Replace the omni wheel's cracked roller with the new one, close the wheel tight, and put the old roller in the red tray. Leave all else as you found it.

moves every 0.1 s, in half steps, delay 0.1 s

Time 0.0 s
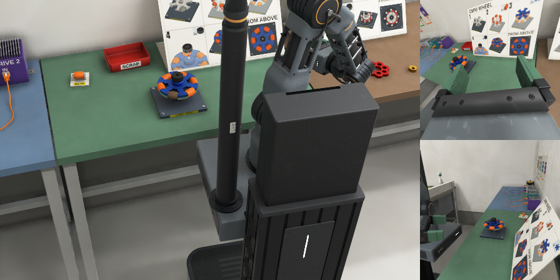C543 R573749619433510573574511566094e563676556

hold
B495500500
B484500500
B469500500
B457500500
B448500500
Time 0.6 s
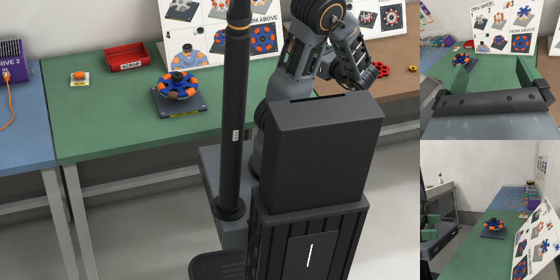C543 R576749607433510573574511566094e566676544

B446500500
B449500500
B456500500
B468500500
B483500500
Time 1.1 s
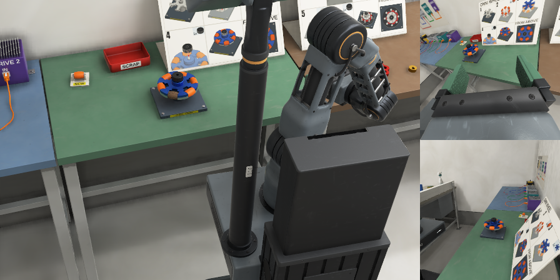C543 R581749582433510574574511566094e571676519

B496500503
B503500511
B505500523
B506500536
R498500501 B508500546
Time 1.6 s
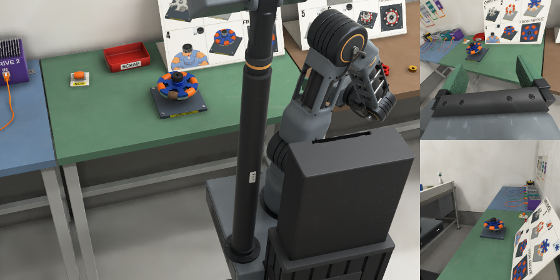C543 R576749584428510569570511571094e569676520

B510501555
B512501562
B513501567
B513501571
B513501575
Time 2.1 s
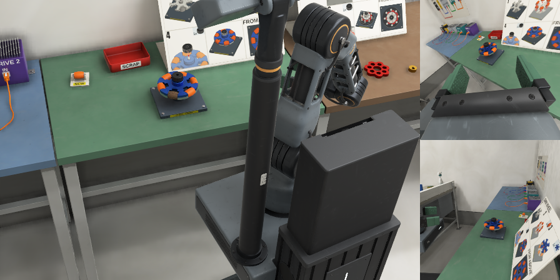C543 R551749591414510550551511586094e561676527

B514501576
B514501577
R498500501 B513501573
B513501570
B512501565
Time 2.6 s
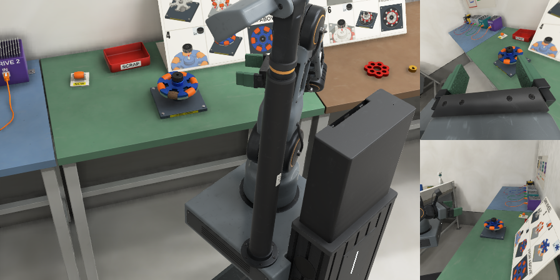C543 R522749591403510523524511596094e549676533

B511501557
B509501547
B507500539
B505500528
R502500499 B503500517
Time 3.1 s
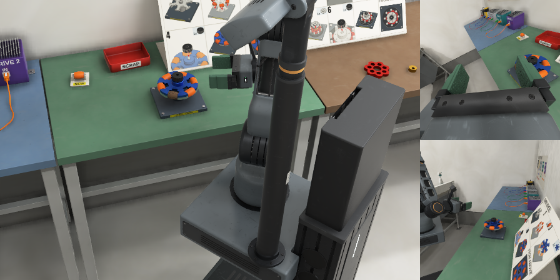C543 R505749587401510506507511599094e541676535

R503500501
B503500493
B507500477
B511500462
R501500502 B515500449
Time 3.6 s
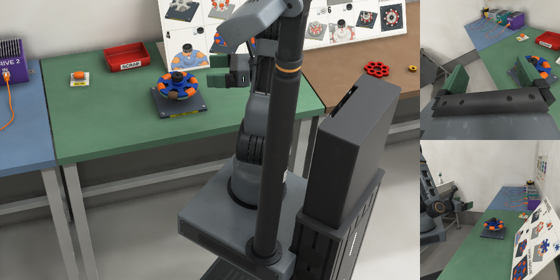C543 R506749591401510511512511599094e540676537

B518499440
B520499432
B522499429
B523499427
B522499428
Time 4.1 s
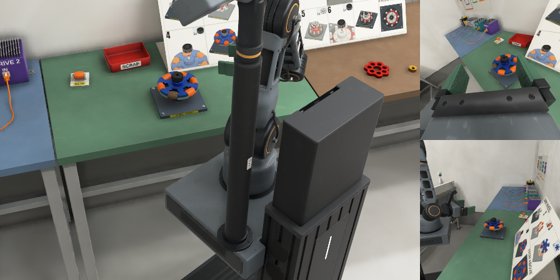C543 R519749607407510535536511593094e538676546

B520499434
B517499443
B514499454
B510499467
B506500482
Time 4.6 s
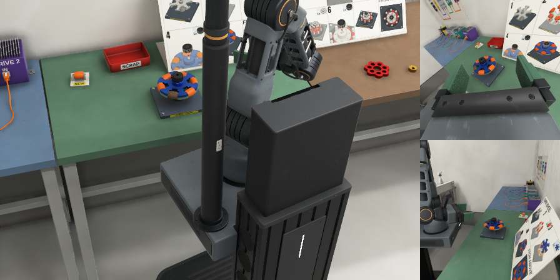C543 R532749616416510553554511583094e538676553

R499500498
hold
hold
hold
hold
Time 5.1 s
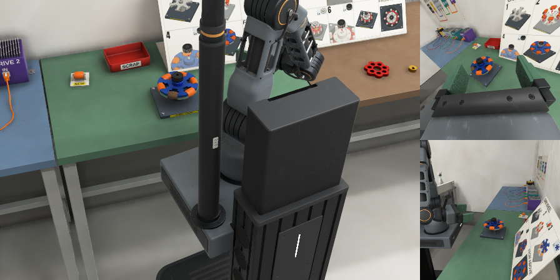C543 R532749617416510554555511583094e538676553

hold
R496500500498500497460
R489500501494500494460
R477498504490500487460
R469498506484500479500
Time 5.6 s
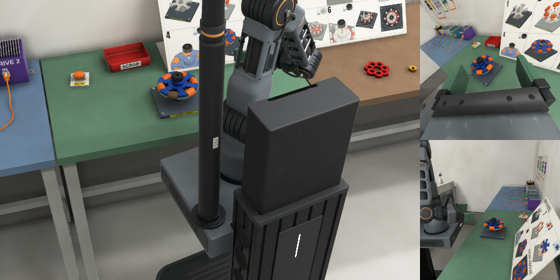C543 R529749617417517553555512583094e535676550

R456498506477502471500
R448496509472502465464
R440496508469502460500
R439496509468502458500
R439492509467504457500
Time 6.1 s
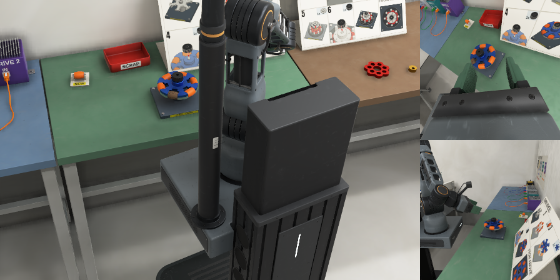C543 R514749620430556544561514578050e523676530

R439492509466504455500
R436492508469504456500
R435492511469504456500
R437500510469506456500
R439510509469506456500
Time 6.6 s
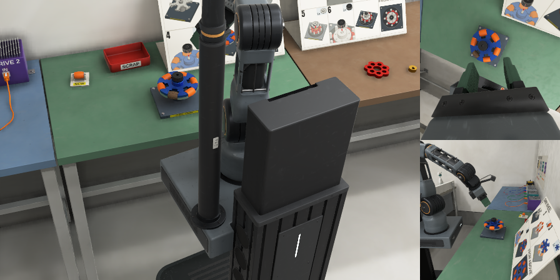C543 R497747623465591522569509572050e530675532

R442524507470506457500
R450538505474506462500
R462550505481504469500
R472558504486502478500
R483558503491502489500
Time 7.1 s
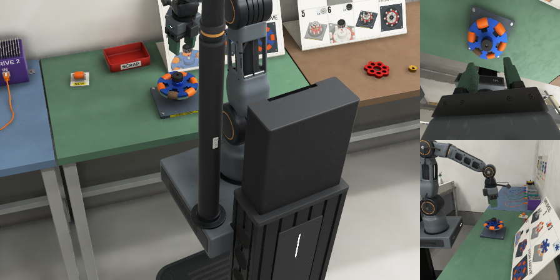C543 R484759624497600502574501568050e522676553

R491550500497502495500
R497534499499500498500
R500520500
R500510500
hold
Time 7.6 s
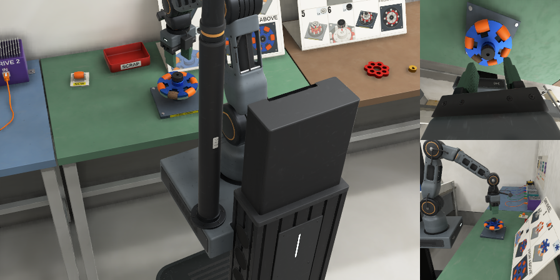C543 R483767625500600500574500567050e519677558

hold
hold
R499508498499504498496
R495520496499508498500
R495540496499506498500
R498554497499504498500
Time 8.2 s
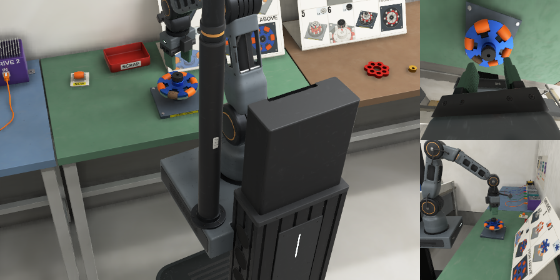C543 R482771624501600500576500565050e517678560

R497550499
R500542500
R500530500
R500520500
hold
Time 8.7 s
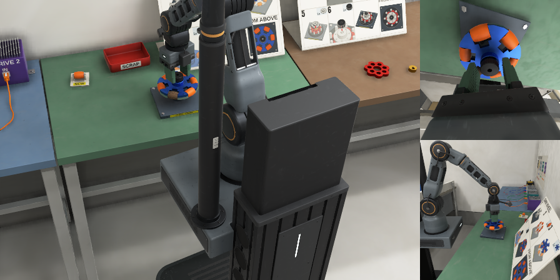C543 R482782624501600499577499564046e514680566

hold
R500500500501500502460
R500500500500500500460
R500500500500500500460
hold
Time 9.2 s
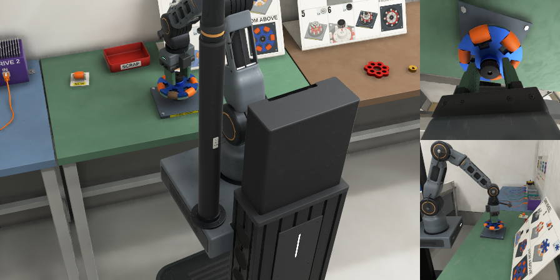C543 R482783624501600499577500564046e514680566

hold
R500500500500500500461
R500500500
hold
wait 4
R500500500500486500500
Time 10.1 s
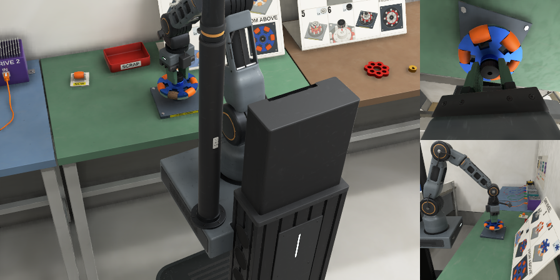C543 R482783624501600500577500564033e514680566

R500500500500466500500
R500500500500432500500
R500500500500402500500
R500500500500390500500
R500500500500386500500
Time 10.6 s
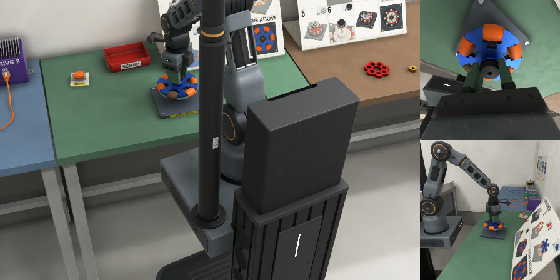C543 R482783624501600500528500596033e514680566

R500500500500388500500
R500500500500386500500
R500500500499388498500
R500500500499386498500
R501500497499386498500
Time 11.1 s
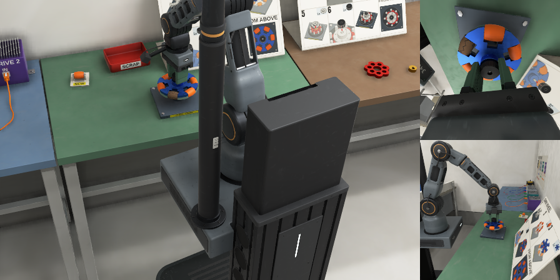C543 R482783624501600500428501569033e514680566

R501500497499386498500
R501500497499386498500
R501500497499386498500
R501500497499388498500
R502500499499388498500
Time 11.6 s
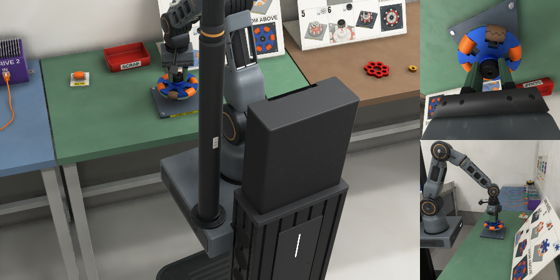C543 R482783624501600500405500468033e514680566

R502500499499386498500
R502500499499388498500
R502500499499386498500
R502500499500386500500
R504500500500386500500
